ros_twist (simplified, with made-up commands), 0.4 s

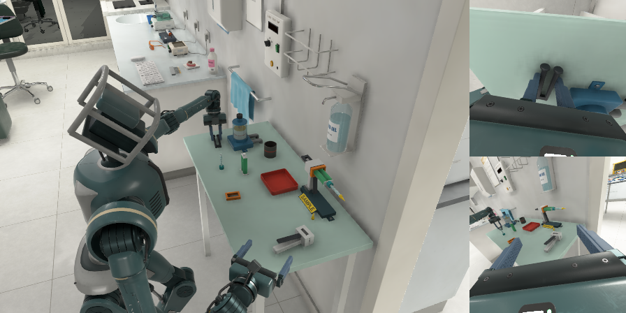R 429 -285 207, 62 78 -7, 78 -62 -1, 110. L 392 654 15, 1 -28 -96, 100 1 1, 30. Base. Camera 246 -966 1000, 12 82 -56, 99 -16 -3

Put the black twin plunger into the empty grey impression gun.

right_twist: {linear: {x: 0.000, y: 0.000, z: 0.000}, angular: {x: 0.00, y: 0.00, z: 0.00}}
right_gripper: {position: 0.110}
left_twist: {linear: {x: 0.006, y: -0.019, z: 0.080}, angular: {x: 0.03, y: -0.05, z: 0.00}}
left_gripper: {position: 0.000}
cmd_vel: {linear: {x: 0.000, y: 0.000}, angular: {z: 0.000}}
